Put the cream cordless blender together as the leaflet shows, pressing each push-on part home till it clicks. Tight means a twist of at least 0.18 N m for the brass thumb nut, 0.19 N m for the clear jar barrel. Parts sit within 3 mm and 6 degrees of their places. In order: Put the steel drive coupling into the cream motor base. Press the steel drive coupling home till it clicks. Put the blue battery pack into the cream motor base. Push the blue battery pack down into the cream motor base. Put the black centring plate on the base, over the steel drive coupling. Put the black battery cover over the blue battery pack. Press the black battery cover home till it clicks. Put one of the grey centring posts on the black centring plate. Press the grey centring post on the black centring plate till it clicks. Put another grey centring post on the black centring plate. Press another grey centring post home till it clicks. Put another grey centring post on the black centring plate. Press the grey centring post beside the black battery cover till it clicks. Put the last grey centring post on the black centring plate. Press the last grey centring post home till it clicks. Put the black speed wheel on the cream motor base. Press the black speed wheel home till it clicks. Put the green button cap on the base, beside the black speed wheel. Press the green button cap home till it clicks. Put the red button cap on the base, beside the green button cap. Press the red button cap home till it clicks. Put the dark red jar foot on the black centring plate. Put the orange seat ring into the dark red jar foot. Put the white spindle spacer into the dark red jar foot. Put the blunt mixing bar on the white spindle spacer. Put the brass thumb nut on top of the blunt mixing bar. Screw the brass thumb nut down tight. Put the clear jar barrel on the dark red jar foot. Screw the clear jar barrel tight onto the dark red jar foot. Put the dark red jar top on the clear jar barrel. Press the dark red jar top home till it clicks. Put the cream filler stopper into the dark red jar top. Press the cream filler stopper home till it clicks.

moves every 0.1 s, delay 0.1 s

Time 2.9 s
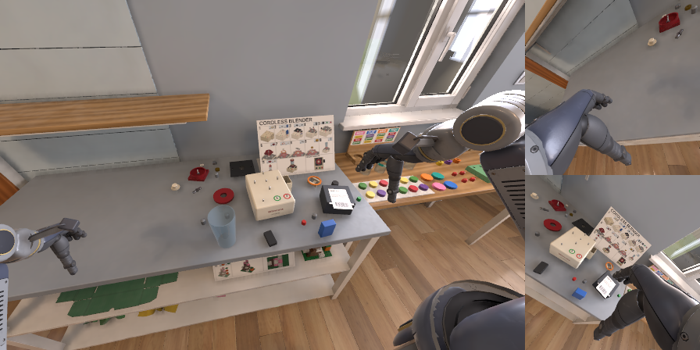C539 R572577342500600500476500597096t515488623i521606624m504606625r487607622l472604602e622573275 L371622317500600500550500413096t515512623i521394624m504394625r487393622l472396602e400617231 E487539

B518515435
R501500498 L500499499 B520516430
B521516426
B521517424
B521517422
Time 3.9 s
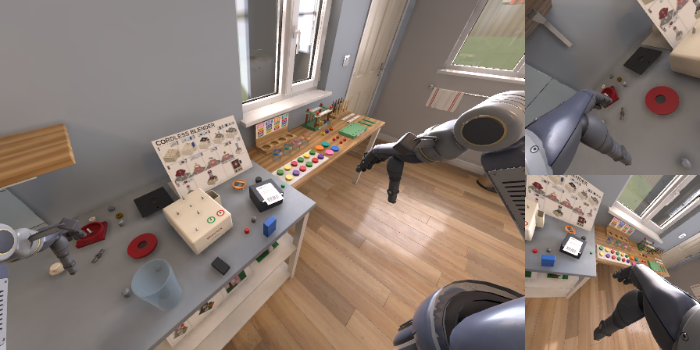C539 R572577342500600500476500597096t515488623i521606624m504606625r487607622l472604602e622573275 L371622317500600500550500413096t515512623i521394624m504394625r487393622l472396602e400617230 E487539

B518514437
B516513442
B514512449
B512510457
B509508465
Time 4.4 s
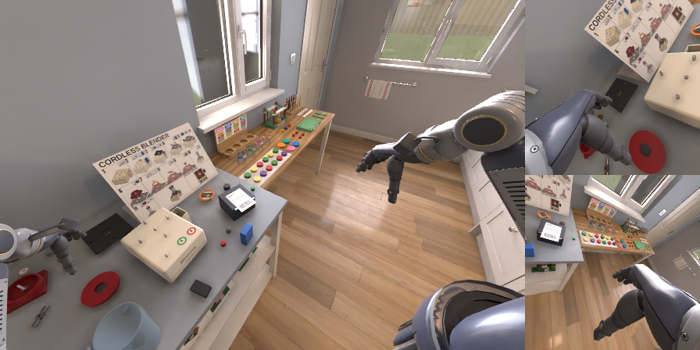C539 R572577342500600500476500597096t515488623i521606624m504606625r487607622l472604602e622573274 L371622316500600499550500413096t515512623i521394624m504394625r487393622l472396602e400617231 E487539

B507506474
B504504484
B502502493
hold
hold
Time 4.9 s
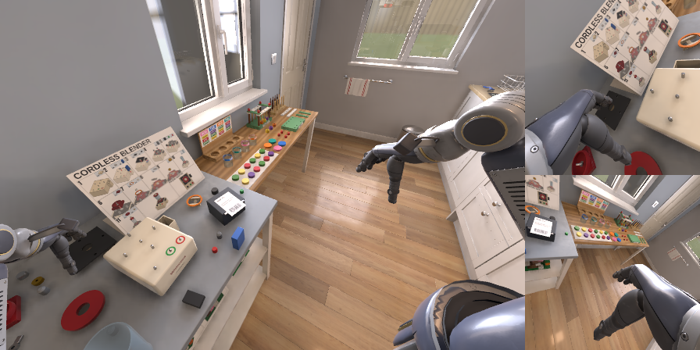C539 R572577342500600500476500597096t515488623i521606624m504606625r487607622l472604602e622573273 L371622316500600500550500413096t515512623i521394624m504394625r487393622l472396602e399617233 E487539

hold
hold
E505500
E526500
E558500
E590500
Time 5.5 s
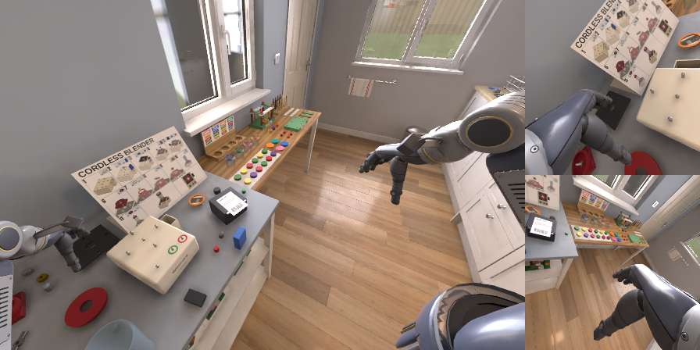C539 R576577339500600500479500598096t515488623i521606624m504606625r487607622l472604602e623573269 L374622321500600500547500412096t515512623i521394624m504394625r487393622l472396602e399617237 E489539

E611500
E616500
E602500
E572500
hold
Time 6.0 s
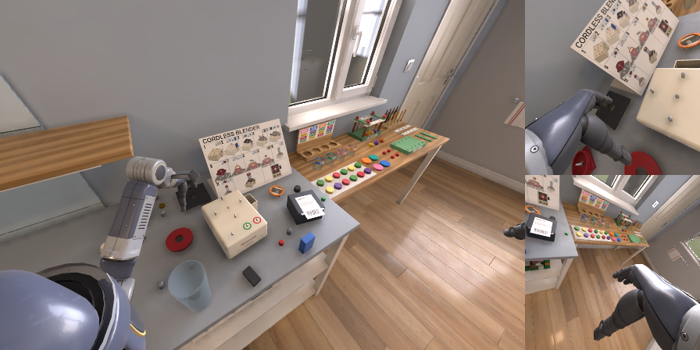C539 R622577285500600500534500594096t515488623i521606624m504606625r487607622l472604602e626573200 L440622374500600500494500400096t515512623i521394624m504394625r487393622l472396602e418617290 E521539

hold
hold
hold
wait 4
Li501500500r500508501l500501501
Li502500500m501500500r500538496l502520507
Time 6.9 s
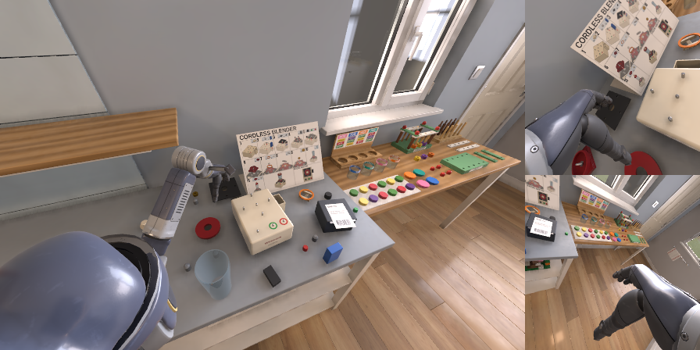C539 R628577268500600500546500589096t515488623i521606624m504606625r487607622l472604602e621573184 L460622382500600500481500402096t515512623i521394624m504394625r487393622l472396602e427617301 E528539

Li502500500m502500500r502563471l505552498
Lr502554450l507562471
Lr502527451l505541452
Lr501505473
Ll500500485
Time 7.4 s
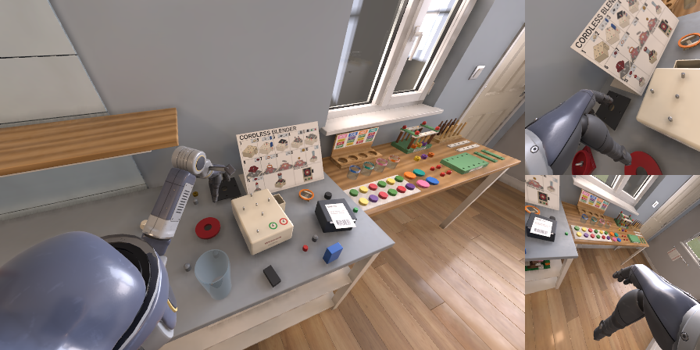C539 R628577268500600500546500589096t515488623i521606624m504606625r487607622l472604602e621573184 L460622382500600500481500402096t515512623i523394624m506394625r490460576l479461578e427617301 E528539

Lr500499497l501500498
L498493495t500492501i501511501m500508500l501500497
L495483489t500488501i501515501m500512500
L491480483t500488501i500513500m500512500
L489485478t500488500i500511500m500512500l500500499
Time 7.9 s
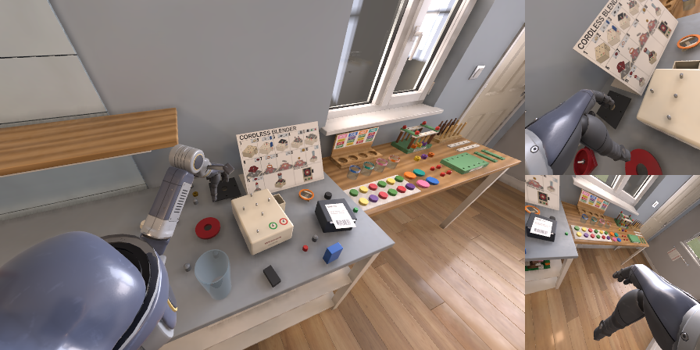C539 R628577268500600500546500589096t515488623i521606624m504606625r487607622l472604602e621573183 L459619379500600500481500402087t515505624i524405626m506401625r490460566l479461560e426617301 E528539

L492503489t500487500i500512500m500512500
L499527512t500487500i500513500m500512500
L503542530t500488500i500510500m500512500
L501545537t500491500i500505500m500505500e506502502
L492542539502497500500t500497500i500503500m500505500
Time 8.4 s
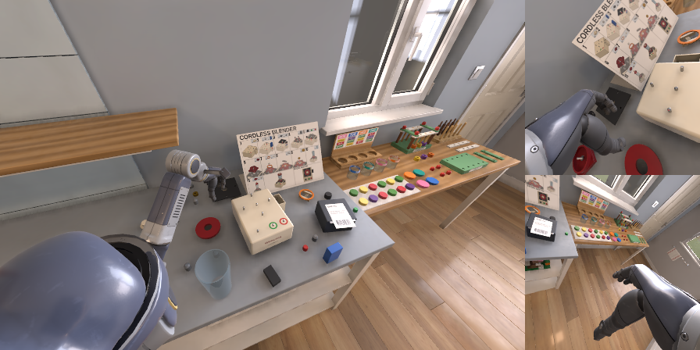C539 R628577268500600500546500589096t515488623i521606624m504606625r487607622l472604602e621573184 L457626381500600500481500402050t515486624i524423625m506419625r490459566l479461560e428620298 E528539

L482535539506491499500t500498500i500501500m500504500
L473528538511485499500t500497500i500503500
L465520536515481500500t501485497i499508499m500508498r500500498l500500498
L459513534514478500500t500495499i500502499m500503499r501500500l501500500
L455507533509476500500t500503500i500497500m501499500r500500501e501494511
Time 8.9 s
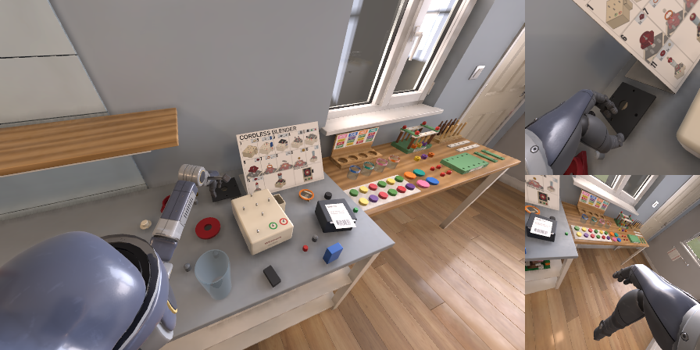C539 R628577268500600500546500589096t515488623i521606624m504606625r487607622l472604602e621573183 L446644402499599513501513401035t515478624i524428625m506427625r490459566l479461559e431621297 E528539

L453504533501477500500r500500501l500500501e496481527
L451501533492478498500m500497501e495467542
L454499529488481496500e497458547
L460498524490485496500
L470501517493489497500
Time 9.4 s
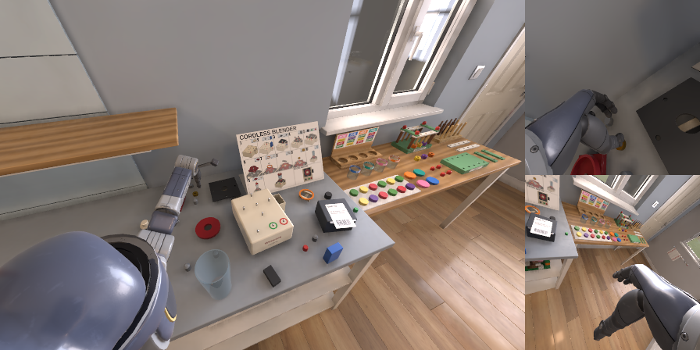C539 R628577268500600500546500589096t515488623i521606624m504606625r487607622l472604602e621573183 L420647419497600507541507409040t515480624i524426625m506426625r490460566l478461560e430608314 E528539

L482506510497493498500
L491507505500496499500
hold
hold
hold
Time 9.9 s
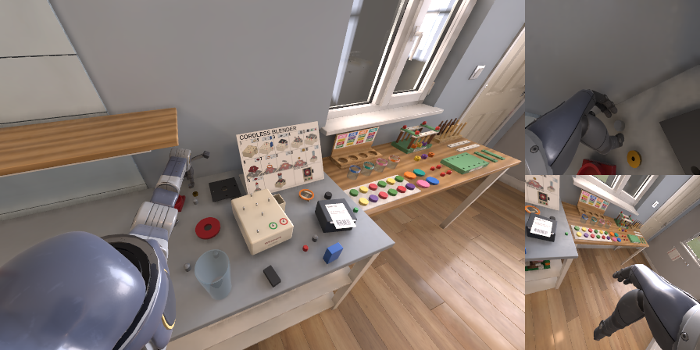C539 R628577268500600500546500589096t515488623i521606624m504606625r487607622l472604602e621573183 L411650425500600500551500414040t515481624i524426625m506426625r490460566l478461560e432598323 E528539

hold
L495503499t500499500m500501500
L491508500t501487498i500506499m500507498r500500499l501500499
L492513500t500497500i500503500m500503500r500501500l501500500
L496515500500500501500t501487497i499507499m500506498r500500499l500500499
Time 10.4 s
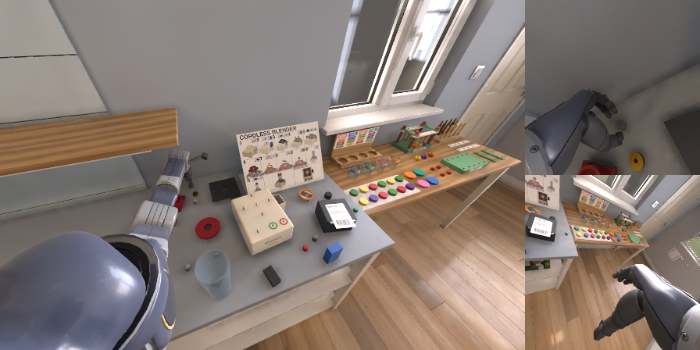C539 R628577268500600500546500589096t515488623i521606624m504606625r487607622l472604602e621573183 L408652425500600500551500414031t516475623i524428625m506429624r490460566l479461559e432597324 E528539

L499513499t502474491i498514497m500513496r500500497l500500498
L500508499t500496500i500502500m500502500r500499500l500499500
L500504498t499513503i501495501m500495502r500500501l500500501
Lt498519505i501492502m500492503r500500502
Lt499520504i501495501m500495501
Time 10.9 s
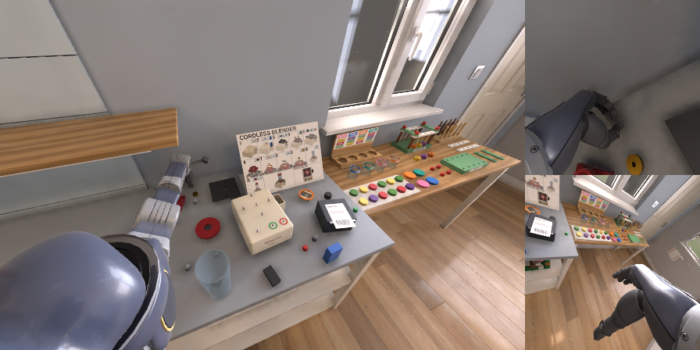C539 R628577268500600500546500589096t515488623i521606624m504606625r487607622l472604602e620573184 L408656426499600501551501414022t516469622i523431625m506432625r490460565l478461559e433596325 E528539

Li500499500m500499500
Lt501500500
Lt500495499
hold
L500498498
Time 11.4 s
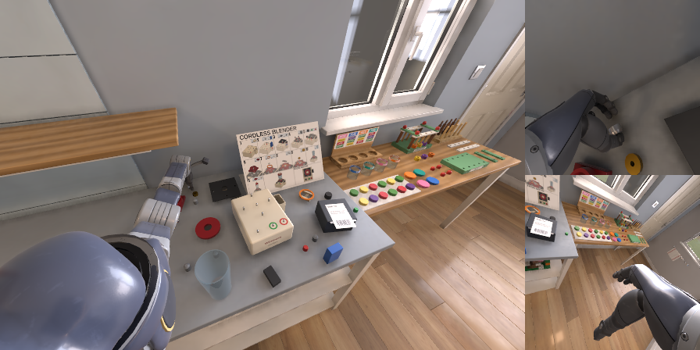C539 R628577268500600500546500589096t515488623i521606624m504606625r487607622l472604602e621573183 L408658425499600500551500414035t515479625i523429625m506429625r490460566l478461559e433596325 E528539

L500498498
hold
hold
hold
hold
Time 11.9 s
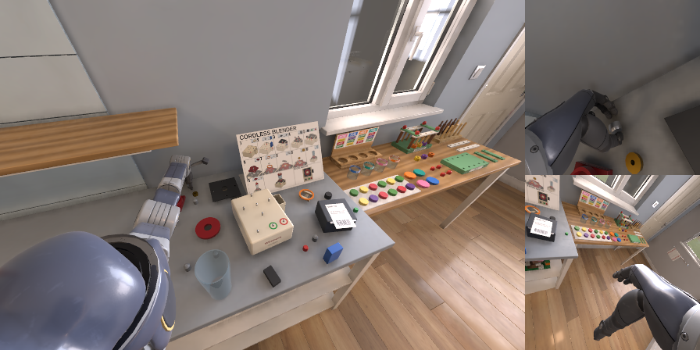C539 R628577268500600500546500589096t515488623i521606624m504606625r487607622l472604602e621573183 L408657424499600500551500414033t515478624i523429625m506429625r490460566l478461559e433597324 E528539

L500499499t500498500i500502500m500503500
L500500499t500496500i500504500m500505500
hold
Lt500496500i500504500m500505500
Lt500496500i500504500m500505500
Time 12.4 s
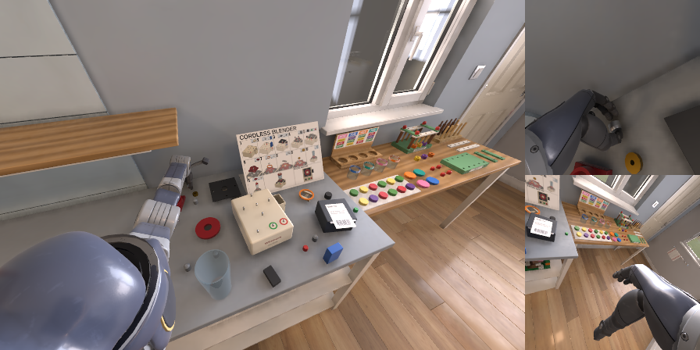C539 R628577268500600500546500589096t515488623i521606624m504606625r487607622l472604602e621573183 L408658425499600500551500414026t515474624i523433625m506434625r490460566l478461559e433597324 E528539

L500499499i500504500m500505500
Lt500496500i500504500m500505500
Lt500496500i500504500m500505500
Lt500496500i500504500m500505500
Lt500496500i500504500m500505500
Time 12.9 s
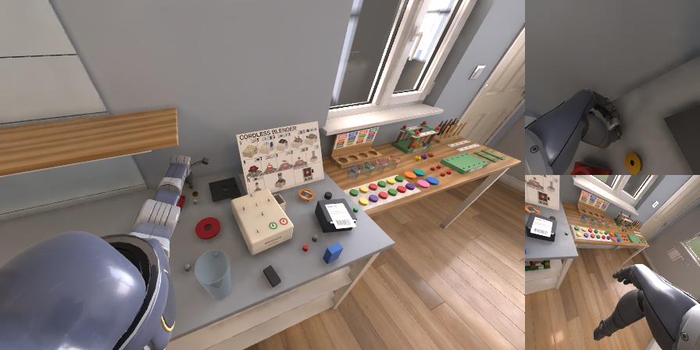C539 R628577268500600500546500589096t515488623i521606624m504606625r487607622l472604602e621573183 L408658425499600500551500414014t515469624i524439625m506441625r490460566l478461559e433597324 E528539

Lt500501500i500505500m501500500
Lt500497499i500501500m500502499
Lt501490497i499503499m500504498r500500499l501500499
Lt502483495i499505498m499508497r500500497l501500497
L500500499t502482494i499507497m499508496
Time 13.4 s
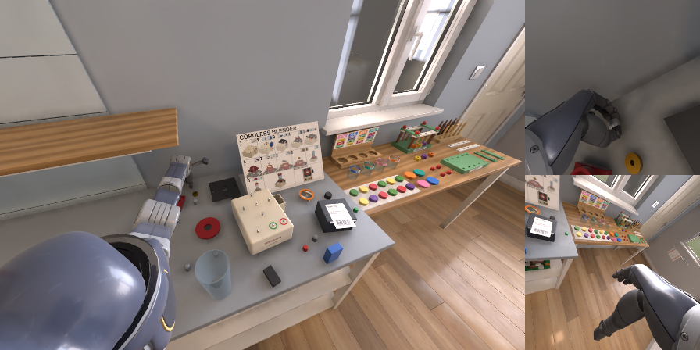C539 R628577268500600500546500589096t515488623i521606624m504606625r487607622l472604602e621573183 L408658425499600500551500414011t515468624i523441626m506443625r490460565l479461559e433597324 E528539

Li499508497m499509496r500500497
L500500499r500500497l501499497
hold
Lr500500497
Lr500499497l500500498
L500493497
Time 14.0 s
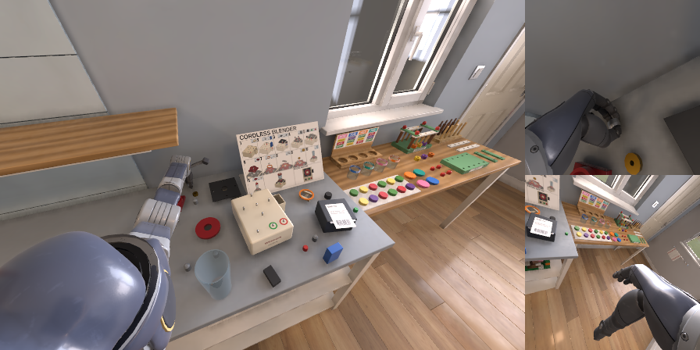C539 R628577268500600500546500589096t515488623i521606624m504606625r487607622l472604602e621573183 L408658425499600500551500414009t515467624i524442625m506444625r490460560l479460554e433597325 E528539

L501479495
L504473487t501483495r499499498l500499498
L508479474
L511485465
L514487458r500499499l500499499e492529467
